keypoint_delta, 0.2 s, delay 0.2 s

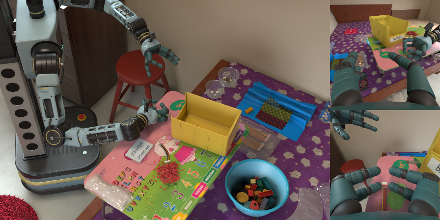R -22 1498 1367, 50 26 82, 85 0 -52, 14, tips 19 -15 109, 19 15 109, -19 15 109, -19 -15 109. L -10 1420 1517, 51 34 -79, -84 0 -54, 64, tips 19 14 131, 19 -66 131, -19 -66 131, -19 67 131. Camera 2259, 0 75 67, 100 0 0

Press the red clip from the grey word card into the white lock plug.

R500502502504505497496504502t500500500i500500500m500500500r500500500 L500500500496501498504501502t500500501i500500500m500499500r500500500
